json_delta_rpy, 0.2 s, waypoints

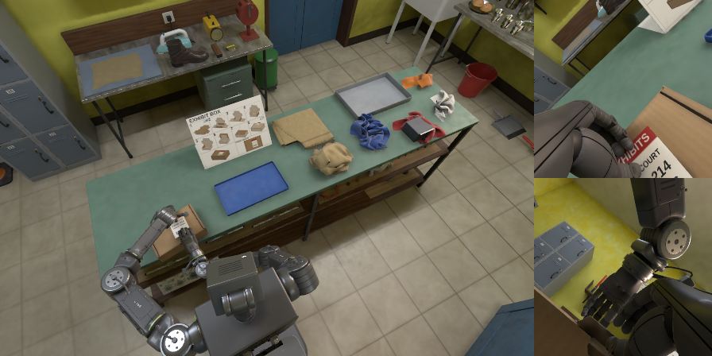R 536 125 916, 89 7 -45, 44 4 90, 12, tips 14 28 104, 17 53 105, 3 53 105, -10 51 102, -23 52 91. L 632 130 909, -7 -1 -100, -100 2 7, 14, tips 12 -24 105, 18 -50 104, 4 -52 104, -11 -55 102, -23 -57 92. Base. Camera -85 -13 2177, 48 -23 -85, -46 -89 -1

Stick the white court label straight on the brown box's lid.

{"right": {"position": {"x": -38.1, "y": -16.0, "z": 1.0}, "rotation": {"roll": -0.4, "pitch": 2.7, "yaw": 13.0}, "grip": 0.00, "thumb": {"thumb_x": -0.2, "thumb_y": 10.1, "thumb_z": -3.0}, "index": {"index_x": 0.2, "index_y": -5.2, "index_z": -1.8}, "middle": {"middle_x": 0.0, "middle_y": -2.6, "middle_z": -0.8}, "ring": {"ring_x": 0.0, "ring_y": -1.2, "ring_z": -0.1}, "little": {"little_x": 0.1, "little_y": -1.4, "little_z": -0.1}}, "left": {"position": {"x": -1.3, "y": 1.0, "z": -3.3}, "rotation": {"roll": 0.2, "pitch": 0.3, "yaw": 0.0}, "grip": 0.26, "thumb": {"thumb_x": -0.1, "thumb_y": 0.2, "thumb_z": 0.0}, "index": {"index_x": 1.0, "index_y": -10.0, "index_z": 3.0}, "middle": {"middle_x": 0.0, "middle_y": -5.0, "middle_z": 3.0}, "ring": {"ring_x": 0.2, "ring_y": -0.6, "ring_z": 0.0}, "little": {"little_x": 0.0, "little_y": -0.3, "little_z": 0.0}}, "base": {"forward": -0.1, "left": 0.1, "turn_left": 0.0}}
